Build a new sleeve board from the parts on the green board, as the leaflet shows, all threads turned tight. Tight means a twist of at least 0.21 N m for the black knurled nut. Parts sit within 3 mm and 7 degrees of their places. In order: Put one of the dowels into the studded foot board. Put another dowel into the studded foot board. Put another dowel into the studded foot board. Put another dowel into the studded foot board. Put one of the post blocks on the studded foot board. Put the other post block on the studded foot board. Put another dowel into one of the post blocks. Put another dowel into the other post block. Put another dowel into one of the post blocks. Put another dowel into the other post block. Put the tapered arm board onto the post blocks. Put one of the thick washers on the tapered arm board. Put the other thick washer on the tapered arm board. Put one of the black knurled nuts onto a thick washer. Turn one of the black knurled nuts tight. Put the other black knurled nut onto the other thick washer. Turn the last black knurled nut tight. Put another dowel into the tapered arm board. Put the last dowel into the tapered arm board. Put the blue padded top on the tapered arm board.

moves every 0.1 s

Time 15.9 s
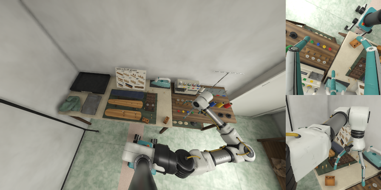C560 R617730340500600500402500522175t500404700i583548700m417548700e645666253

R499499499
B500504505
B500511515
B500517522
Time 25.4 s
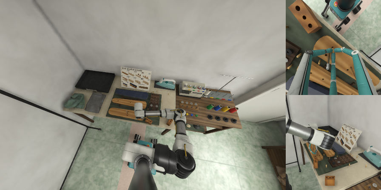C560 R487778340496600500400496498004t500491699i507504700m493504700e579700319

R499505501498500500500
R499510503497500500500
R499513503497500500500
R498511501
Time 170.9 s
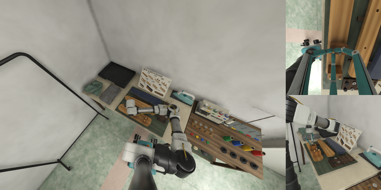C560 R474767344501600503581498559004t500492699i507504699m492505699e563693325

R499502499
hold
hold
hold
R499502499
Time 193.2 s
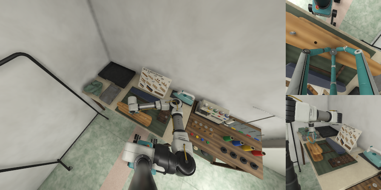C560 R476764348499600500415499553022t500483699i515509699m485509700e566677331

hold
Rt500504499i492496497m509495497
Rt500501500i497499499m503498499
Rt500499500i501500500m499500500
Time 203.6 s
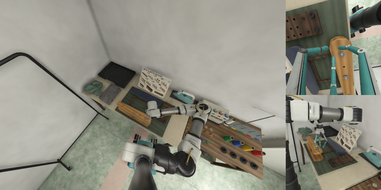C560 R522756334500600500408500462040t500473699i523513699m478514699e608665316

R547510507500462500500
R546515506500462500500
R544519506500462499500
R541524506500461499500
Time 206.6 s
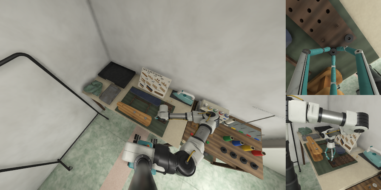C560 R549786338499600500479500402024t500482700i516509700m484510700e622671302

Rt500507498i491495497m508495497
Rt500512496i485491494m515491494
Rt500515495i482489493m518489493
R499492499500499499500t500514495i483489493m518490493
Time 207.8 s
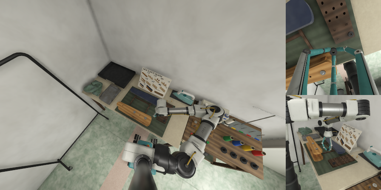C560 R538758340500600500517500401021t500484699i514509700m485510699e617652309

R443461508500472499500
R439467509500472500500
R437473509500472500500
R435477509500471501500m516489494e449487529
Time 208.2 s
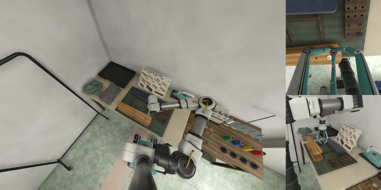C560 R518746343500600500548500412021t500484699i514509700m485510699e602645320

R434481509500471501500
R433485510500472501500
R432490510500472500500
R433496509500472500500
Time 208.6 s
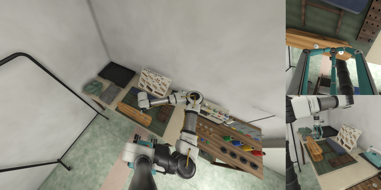C560 R497741346500600499574500433021t500483699i514509700m485509699e583643329

R435503509500473500500
R445510507500476501500e449512512
R460516505501482501500
R477516503501489501500
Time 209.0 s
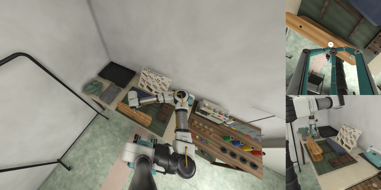C560 R478744349500600499590499457021t500483699i514509700m485509699e565647333

R490511500
hold
hold
R499499499
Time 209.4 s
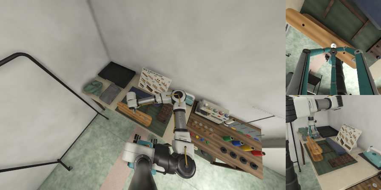C560 R476747349500600500592500461021t500483699i514509700m485509699e563649334

hold
Ri484487493
hold
hold
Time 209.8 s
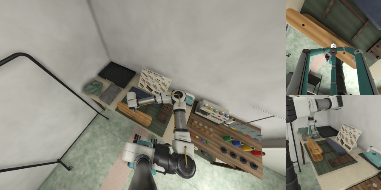C560 R476747349500600500592500461021t500483699i515508700m486509699e563649334

hold
R499507499
R499516499
R500525498
R500528498
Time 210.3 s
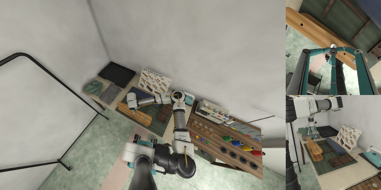C560 R476751349500600500592500461021t500483699i515508700m486509699e563652334

R499526499
R499523499
R499517499
R499512499
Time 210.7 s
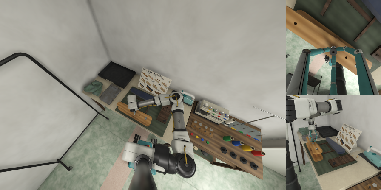C560 R476760349500600500592500461021t500483699i515508700m486509699e562657334

R499509499m515489494
R499507500
R499505499
hold
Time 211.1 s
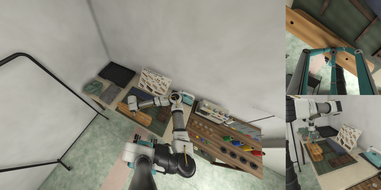C560 R476763349500600500592500461021t500483699i515508700m485509699e561659334

hold
hold
R498501500
R498502500
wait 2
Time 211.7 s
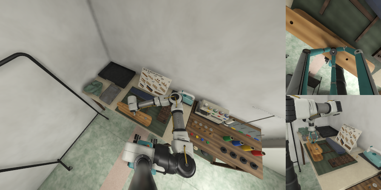C560 R476763349500600500592500461021t500483699i514509699m485509699e561659334

R499501500500521500500e500501500
R499501500500543500500
R499501500500561499500t500513496m515487494
R499501500500566499500e503510499
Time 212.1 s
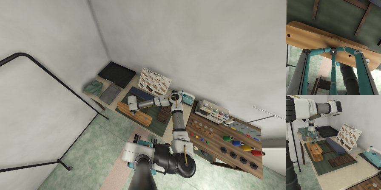C560 R476763349500600500572500430021t500483699i515508699m485509699e561660334

R499501500500568500500
R500501499500568500500e505507499
R500501499500569500500
R500501499500569499500
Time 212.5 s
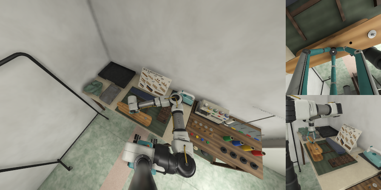C560 R476762349499600500502500400021t500483699i514508699m485509699e563662334

R500501499500568499500
R500501499500568499500
R500501499500568500500
R500501499500569500500e504512498
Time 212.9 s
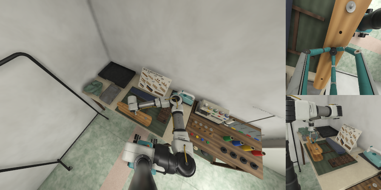C560 R476762349500600500431500428021t500483699i514508699m485509699e564666333

R500501499500569500500
R500501499500569499500
R500501498500568499500
R500501498500568500500
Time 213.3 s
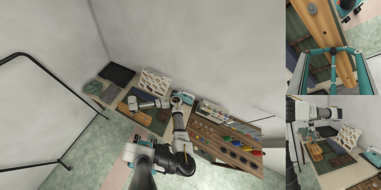C560 R476762349500600500400500499021t500483699i514508699m485509699e565670332

R500501498500568500500e501514497
R499501498500568500500
R499501498500569500500
R499501498500569500500
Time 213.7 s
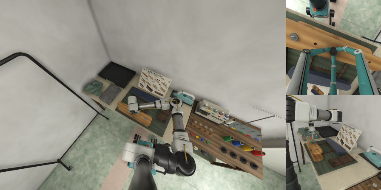C560 R476763349499600501428499570021t500483699i514508699m485509699e566675331

R499501498500568500500e501519495
R499501498499568500500
R498501498499568500500
R498501498500568500500e499519494
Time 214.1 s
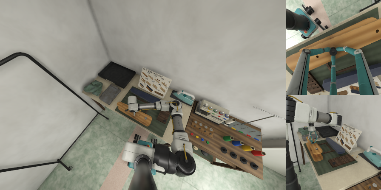C560 R476763349499600500499500600021t500483699i514508699m485509699e566682329

R498501498500568499500
R498501498500568499500
R498501499500568500500e498520493
R498501499500565500500
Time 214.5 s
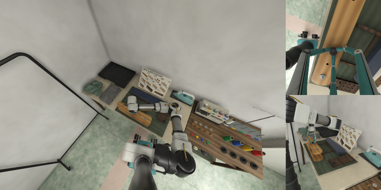C560 R476763349500600500570500572021t500483699i514508699m485509699e565688327

R498500499500547500500
hold
hold
hold
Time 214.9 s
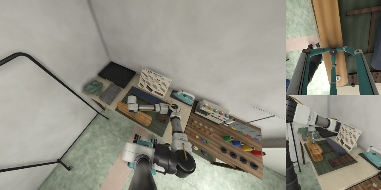C560 R476763349500600500592500538021t500483699i514508699m485509699e564692326

hold
R498500499500498500500t500510497i487491494m512491495
R498499499500493500500t500503499i496497499m504497499
R498499499500474500500t500499500i501500500m499500500
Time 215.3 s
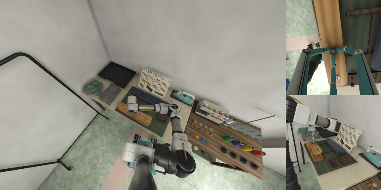C560 R476763349500600500591500542023t500483699i515509699m484509699e564691326

R498499499500454500500t500499500i501500500m499501500e502484506
R498499499500439500500t500498500i502500500m499501500
R498499499500433500500t500498500i502500500m499501500
R499499499500431500500t500496500i503501500m497502500e502479507
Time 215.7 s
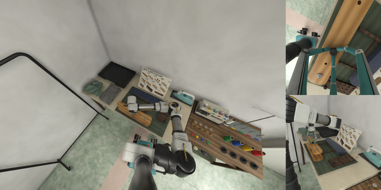C560 R476763349500600500544500590028t500480699i517510700m482510700e565686328

R499500499500431500500t500497500
R499499499500431500500i502501500
R499500499500431500500i502501500e501480506
R499499499500431500500
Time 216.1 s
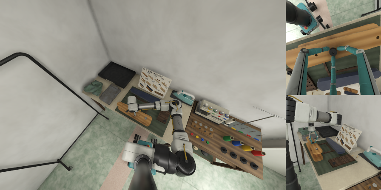C560 R476763349500600500466500594033t500477699i520511700m480512700e565679330

R499499500500431500500t500499500
R499499499500431500500
R499499499500430500500
R499499499500430500500e497482504
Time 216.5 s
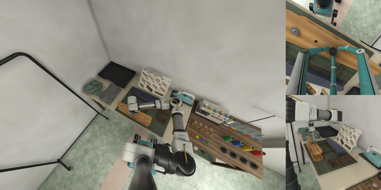C560 R476762349499600500409499541034t500476699i520512700m480512700e565674332

R499499500500430499500
R499499500500431499500
R499499500500431500500
R499500499499431500500
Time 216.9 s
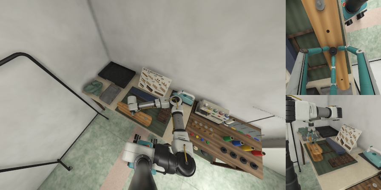C560 R476763349500600500407500462034t500476699i520512700m480512700e564669333

R499499499500431500500
R499499499500431500500e497488502
R499499499500431500500
R499499499500430500500
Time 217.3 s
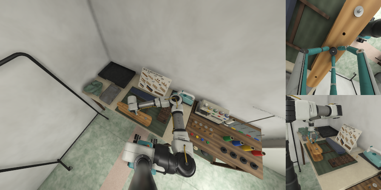C560 R476763349500600500463500407034t500476699i520512700m480512700e563665333

R499500499500430500500e495487502
R499500499500430500500
R499499499500434500500
R499499499500453500500
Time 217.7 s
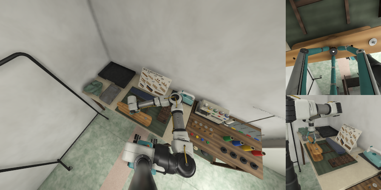C560 R476763348500600499539500408034t500476699i520512700m480512700e562661334

hold
hold
hold
hold
R499499500500501500500t500502500i497498500m503499500
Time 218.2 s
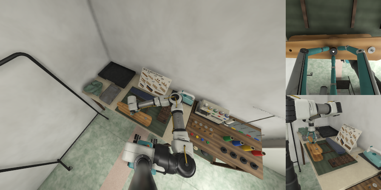C560 R476763348500600500551500414034t500476699i520512700m480512700e562660334

R499499500500502500500t500508500i495497500m504497500
R499499500500505500500t500510500m504497500
R500499499500510500500t500505500i495497500m504497500
R499499499500527500500t500499500i499500500m505497500
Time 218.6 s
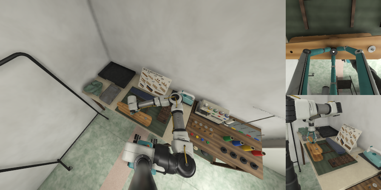C560 R476762349500600499547500412025t500483700i517510700m483510700e562660334

R500500499500546500500t500506498i492495497m508496497
R499500499500561499500t500514495i485492494m514491494e502508499
R499500500500567499500i485492494
R499499499500568499500t500515495i484491494m515489494
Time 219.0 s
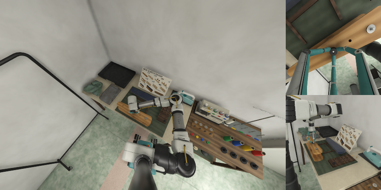C560 R476763349500600499488499401022t500483699i515509699m485510699e563663333

R499499499501569500500t500512496i486491495m512490495
R499499498501569500500e505510498
R499499499500569500500m512490495
R499499499500569500500
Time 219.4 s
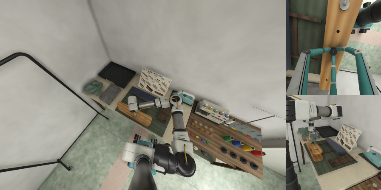C560 R476763349500600500421500439022t500483699i515509699m485509699e564667333

R499499499500569500500
R499499499500569500500e502512498
R499499499500569500500
R499499499500569500500
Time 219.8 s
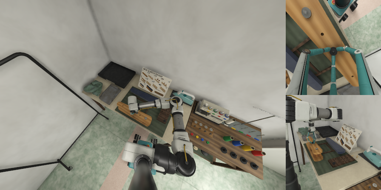C560 R476763349499600500401499514022t500483699i515509699m485509699e565671332

R499499499500569500500i487491495m512489495
R498499499500569500500
R499499499500569500500e501515496
R498498499500569500500
